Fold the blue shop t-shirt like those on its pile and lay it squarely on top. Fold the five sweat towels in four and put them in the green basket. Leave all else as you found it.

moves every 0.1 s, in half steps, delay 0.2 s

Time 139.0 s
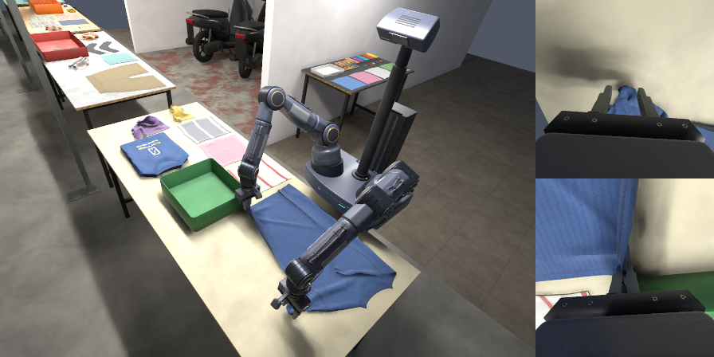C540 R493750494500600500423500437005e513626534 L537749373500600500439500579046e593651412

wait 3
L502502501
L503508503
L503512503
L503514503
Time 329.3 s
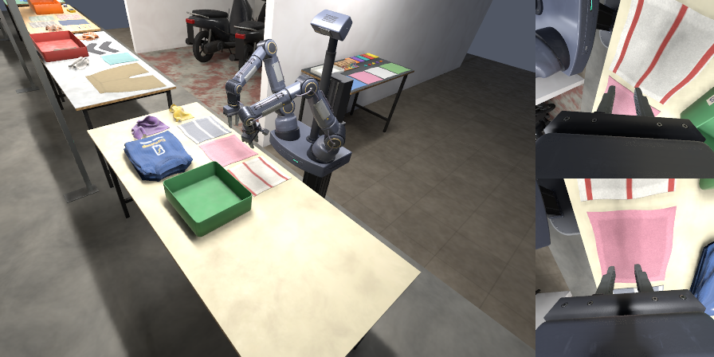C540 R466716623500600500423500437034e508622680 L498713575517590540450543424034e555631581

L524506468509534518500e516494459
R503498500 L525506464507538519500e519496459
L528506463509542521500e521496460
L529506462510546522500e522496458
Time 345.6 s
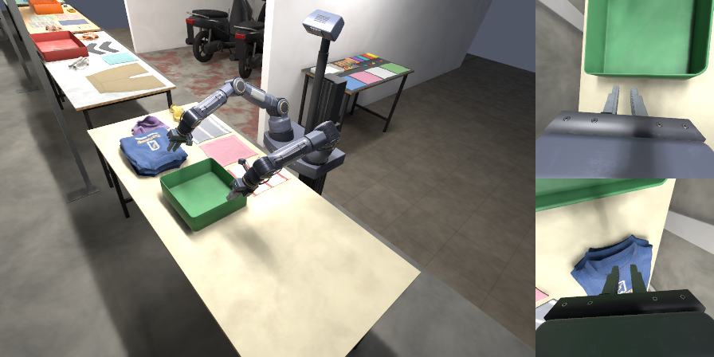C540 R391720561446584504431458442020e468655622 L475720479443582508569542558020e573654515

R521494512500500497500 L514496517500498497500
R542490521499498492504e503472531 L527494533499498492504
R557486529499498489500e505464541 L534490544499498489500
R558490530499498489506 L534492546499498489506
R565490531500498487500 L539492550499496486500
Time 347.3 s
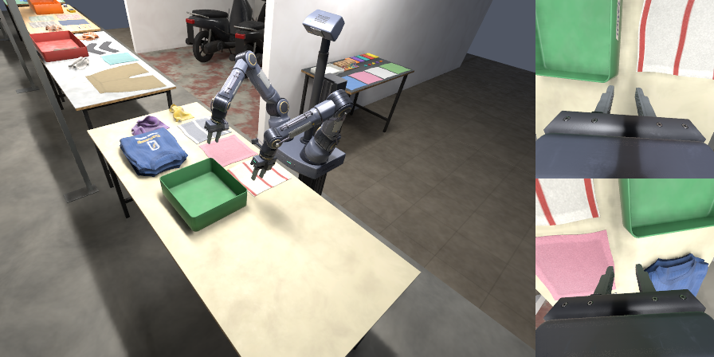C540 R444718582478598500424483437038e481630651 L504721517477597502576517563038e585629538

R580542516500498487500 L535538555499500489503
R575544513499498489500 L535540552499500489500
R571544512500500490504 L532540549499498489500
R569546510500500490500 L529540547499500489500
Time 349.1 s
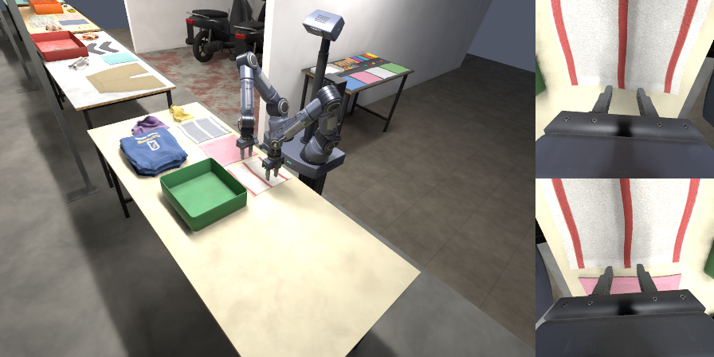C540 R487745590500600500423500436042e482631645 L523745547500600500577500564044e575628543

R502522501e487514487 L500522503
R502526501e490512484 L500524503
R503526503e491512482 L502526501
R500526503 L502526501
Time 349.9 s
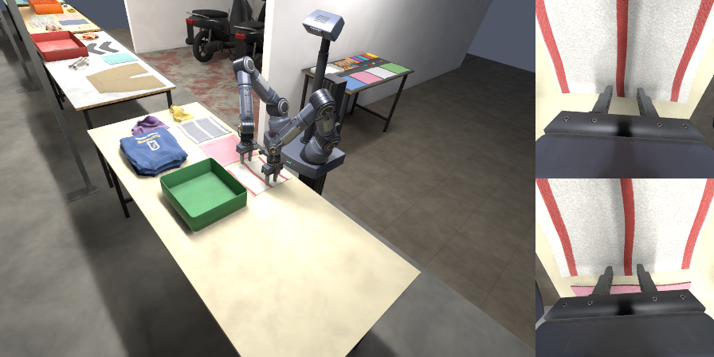C540 R487754590500600500423500436042e478635639 L522754547500600500577500564044e568631541

R502512501 L502510501
R502508501 L502508501
R502506501 L502506501
R502508501 L502506501
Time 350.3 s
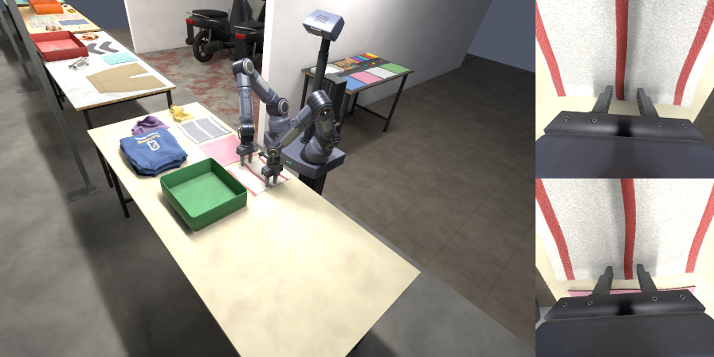C540 R487757590500600500423500436042e478636637 L523757547500600500577500564044e565633540

hold
R502508501 L502506501
hold
hold
R502508501500500500497 L502506501500500500495
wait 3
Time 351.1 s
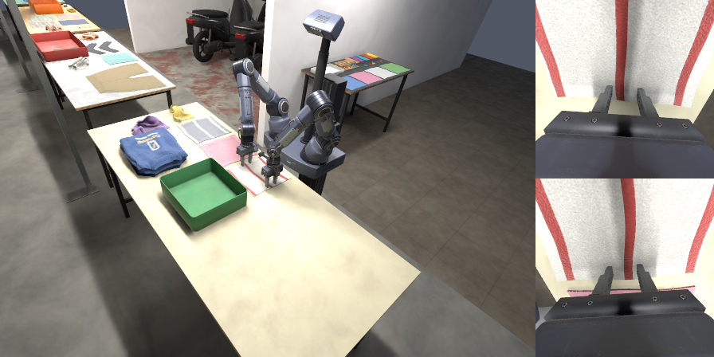C540 R487757590499600500424499436042e478637637 L523757547500600500577500564044e564633540

hold
hold
R500508503500500500495 L502506501500500500496
hold
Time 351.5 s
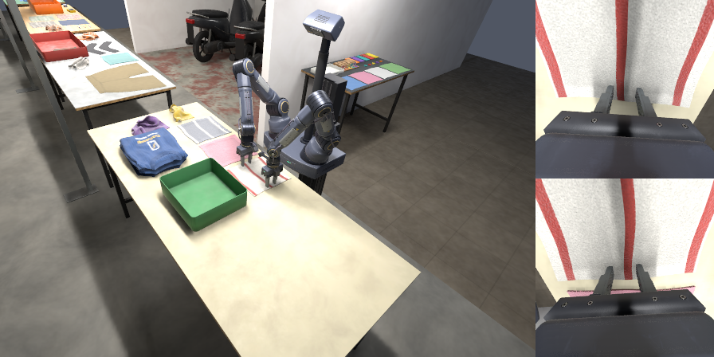C540 R487757590499600500424499436040e478637636 L523757547500600500577500564040e564633540

hold
hold
R500508503500502500496 L502506501500498500496
hold
L502506501500500500500
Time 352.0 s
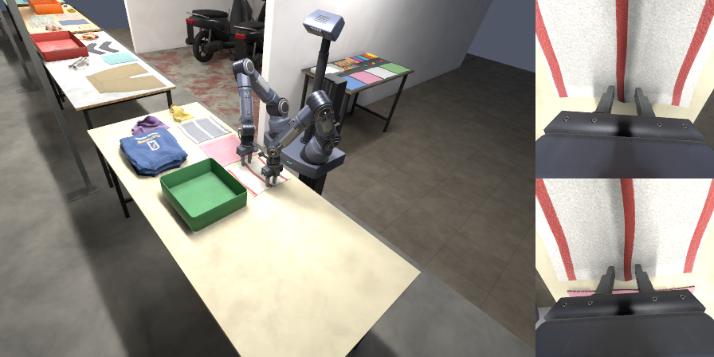C540 R487757590499600500424499436033e478636637 L523757547500600500577500564033e564633540

hold
R500508503501500498496 L502506501500500500495
hold
R502508504500500500500
hold
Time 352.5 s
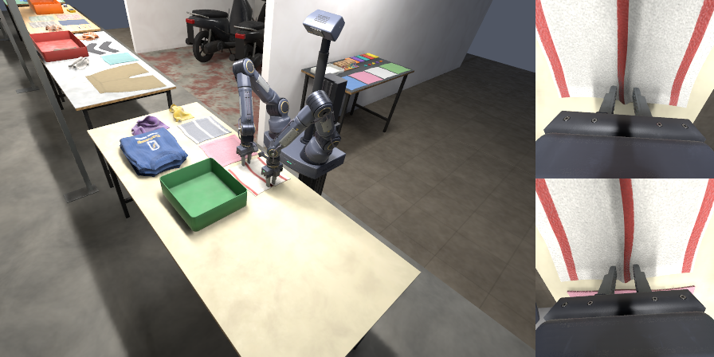C540 R487757590499600500423499436029e478637637 L522757547500600500577500564029e564633540

R502508504500500500495 L502506501500500500496
hold
R500508503
hold
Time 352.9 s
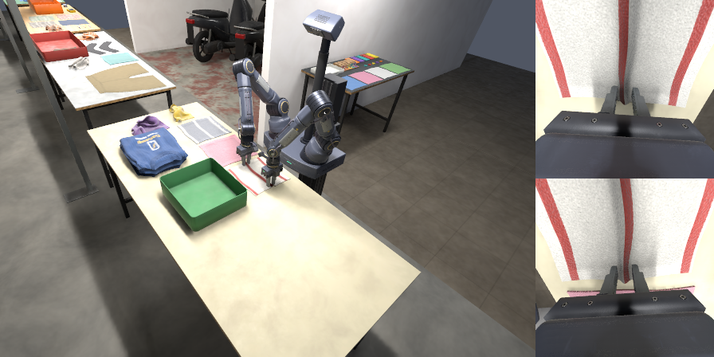C540 R487757590500600499423499436025e478636637 L522757547500600500576500564025e564633540

R500508503501500498496 L502508501500500500496
hold
hold
hold
R500508503502500501496 L502506501500500500495
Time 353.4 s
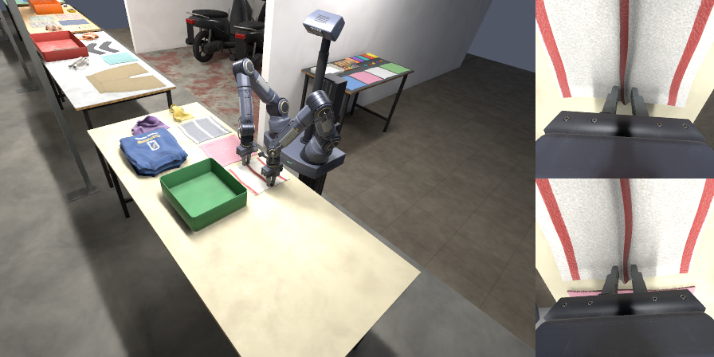C540 R487757590500600500423500436021e477637637 L522757547500600500576500564022e564633540

hold
R502508504
hold
R502508504500500500496 L502508501500500500496
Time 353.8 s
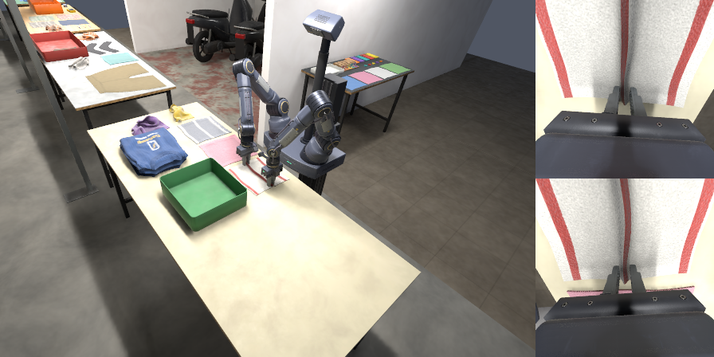C540 R487757590499600500423500436018e478637636 L522757547500600500576500564018e564633540

hold
hold
hold
R500508503501500498495 L503506500500500500495
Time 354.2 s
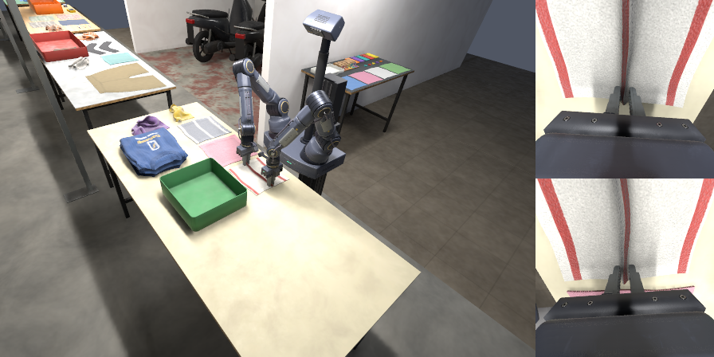C540 R487757590499600500424499436014e478636636 L522757547500600500576500565015e564633540

hold
L502508501
hold
R502508504500502500497 L502508501500500500497
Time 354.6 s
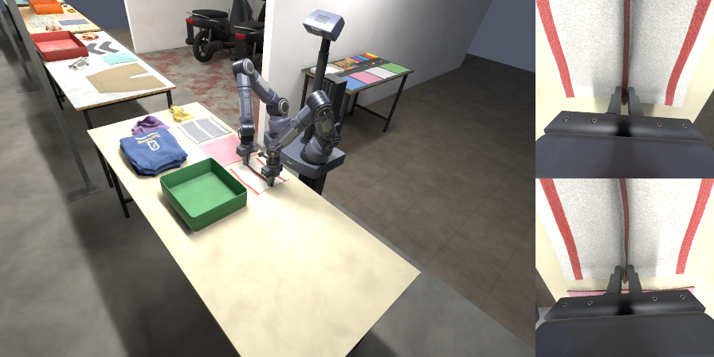C540 R487757590500600500424500436010e478637637 L522757547500600500576500565011e564633540

hold
hold
hold
R500508503500500500497 L503508500500500500497
L503508500500500500504
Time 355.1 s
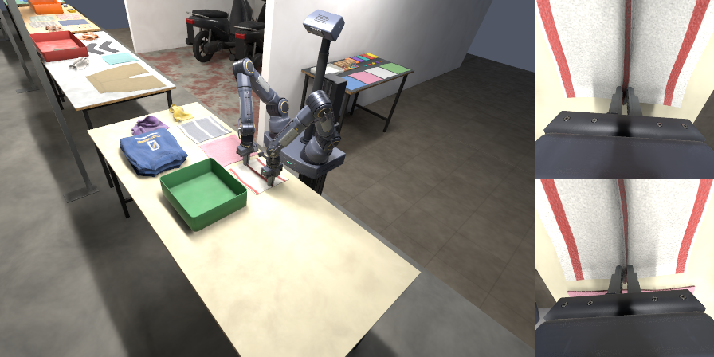C540 R487757590500600499423499436007e478636637 L522757547500600500576500565008e564633540

L503508500500500500490
hold
hold
hold
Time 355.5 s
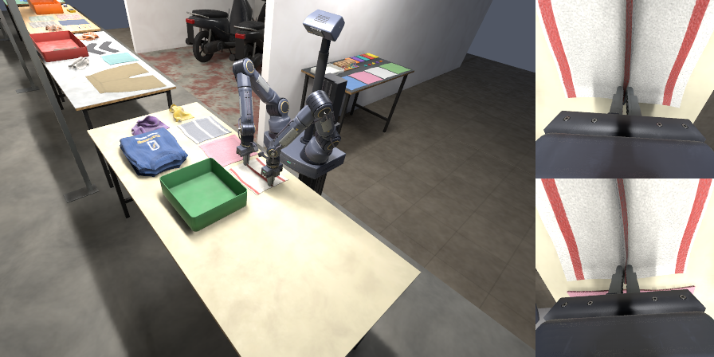C540 R487757590500600499423499436005e478636637 L522757547500600500576500565006e564633540

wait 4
R500498503501500498500 L503498500
R500488503503500497500 L503486500501500498500
R500478503 L502478501
R502470501501500498500 L502470501503500497500
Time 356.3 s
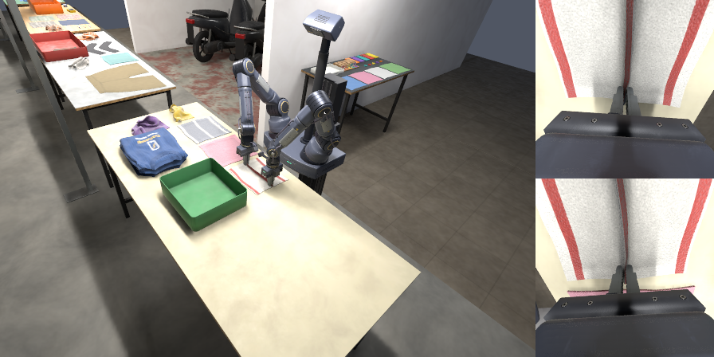C540 R487757590500600500423500436005e478636637 L522757547500600500576500565005e565633540

R500468503504500498500 L502466501
R499466502 L503466500503500497500
R499464502503500497500 L502464501503500497500
R503462503503500497500 L503462503503500497500
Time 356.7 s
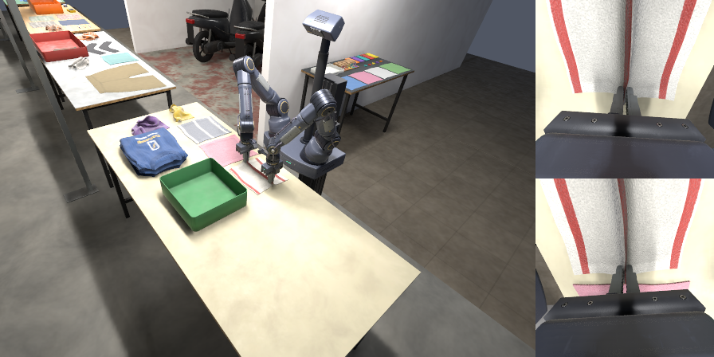C540 R487752590502600501423502436005e478635641 L522751547502600502576498564005e569631540

R505460504504500495500 L505458504503500497500
R506458505504500495500 L507458504504500495500
R506454508505500494500 L509456505505500494500
R510454510506500492500 L512454507506500492500
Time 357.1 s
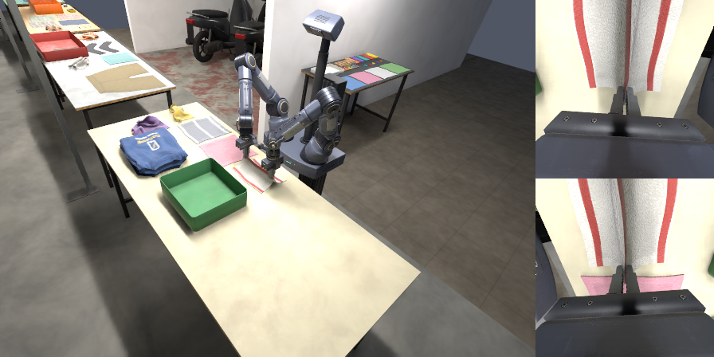C540 R487744590504600504423505436005e480632646 L523743548504600503577495564005e575628542

R511454512508500491500 L515454510508500491500
R514454514508500491500 L515454513509500489500
R517458517508500491490 L518458512507500488500
R517462517508500491500 L520462514506500489500
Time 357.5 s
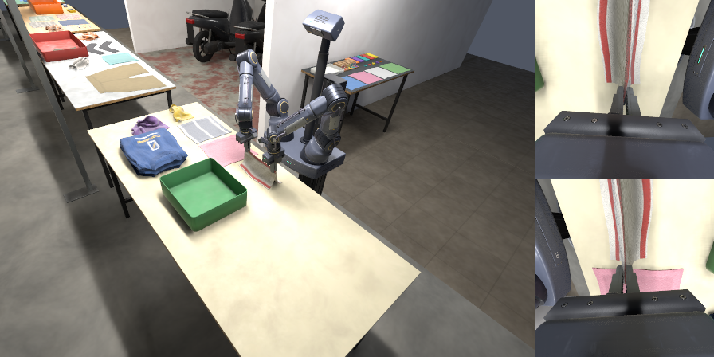C540 R489734592510599508424512436005e482629651 L525733549509599508576488564005e581626543

R519468518509500492500 L523468516508500491500
R522474521510500490500 L524472518508500491500
R523480522509500489500 L524480518507500488500
R523488522509500489500 L523488519507500488500
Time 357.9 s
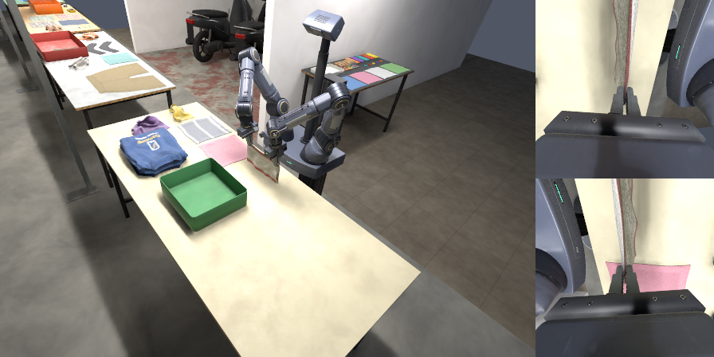C540 R492725595516598513425521437004e485627655 L528725552516598514575479563005e584624545

R523494522510500490500 L525494520509500489500
R523500522510500490500 L528498520509500489500
R523502522509500489500 L526502519509500489500
R522506521508500491500 L524506518506500489500
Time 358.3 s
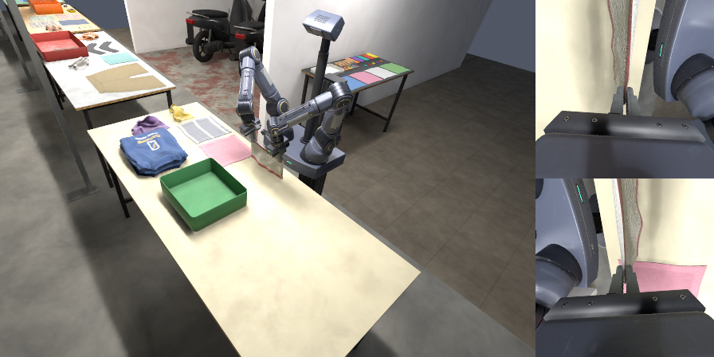C540 R497722599523595519427530439004e485627656 L533722556523595520573470561005e586624546

R522508521508500491500 L524508518505500491500
R520508519508500494500 L523508516506500492500
R519508518508500494500 L521508515506500492500
R516508516505500494500 L518508512505500491500
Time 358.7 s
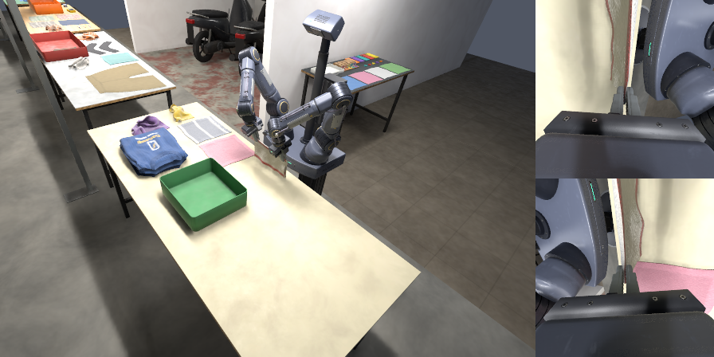C540 R502723603530592524429538441004e484628655 L538723560529592525571462559005e585624545

R510506510504500495500 L514506509
hold
L503500500500500500500
hold
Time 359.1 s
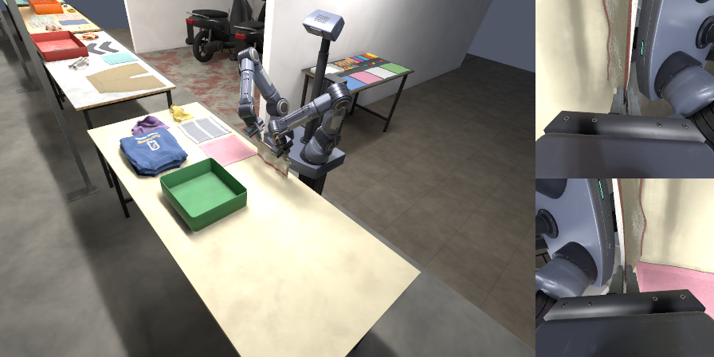C540 R505724606534590527431543442004e483628655 L541724562533590528569456558005e584625545

hold
hold
hold
hold
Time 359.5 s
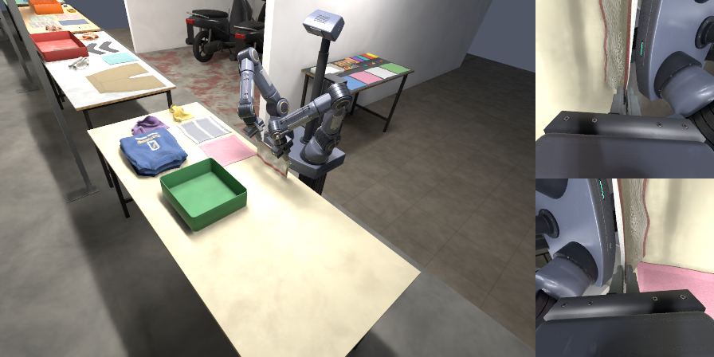C540 R505724606534590528431544442004e483628655 L541724562533590528569456558005e585625545

hold
hold
hold
hold
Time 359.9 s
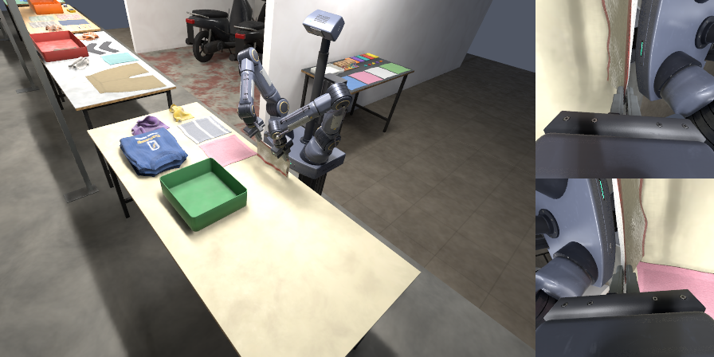C540 R505724606534590528431544442004e483628655 L541724562533590528569456558005e585625545

hold
hold
hold
hold
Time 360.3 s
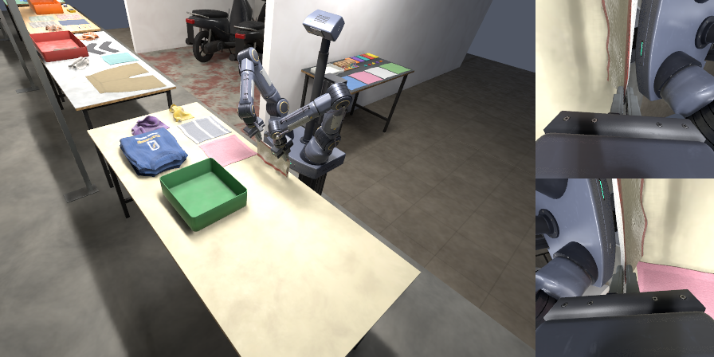C540 R505724606534590528431544442004e483628655 L541724562533590528569456558005e585625545

hold
hold
hold
hold
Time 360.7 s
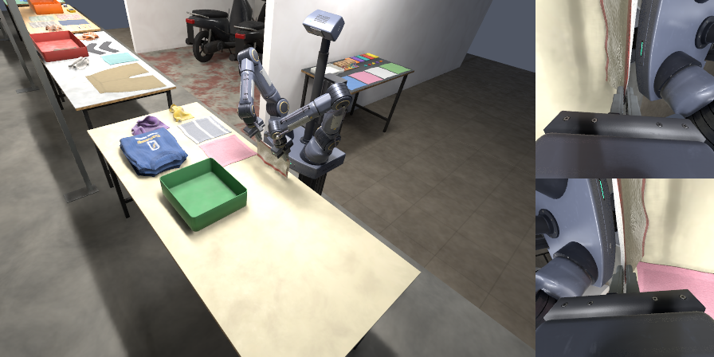C540 R505724606534590528431544442004e483628655 L541724562533590528569456558005e585625545

hold
hold
hold
hold
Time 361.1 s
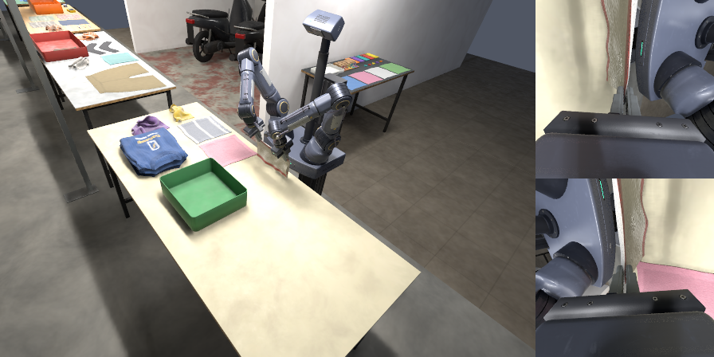C540 R505724606534590528431544442004e483628655 L541724562533590528569456558005e585625545

hold
hold
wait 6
R499510502 L500510500500500497500
R497518500503500500500 L498520499501500496500
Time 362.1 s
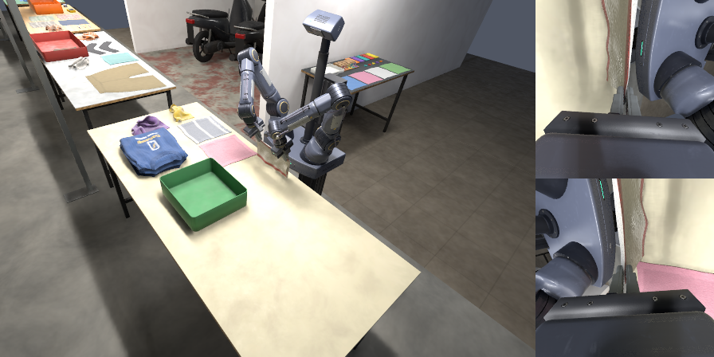C540 R505724606534590528431544442004e483628655 L541724562533590528569456558005e585625545

R494524498505500497500 L497524495503500497500
R493526496504500495500 L497526495503500497500
R491524495504500495500 L494524492504500495500
R488522493504500495500 L489522488504500495500
